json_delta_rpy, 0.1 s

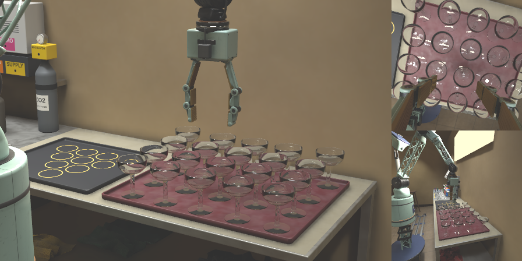R 581 -357 1019, -2 -1 -100, 0 -100 1, 106. Base. Camera -1003 -1030 1459, 88 40 -27, 42 -91 1

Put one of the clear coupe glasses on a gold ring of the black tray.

{"arm": {"position": {"x": 19.7, "y": 14.7, "z": -1.7}}}
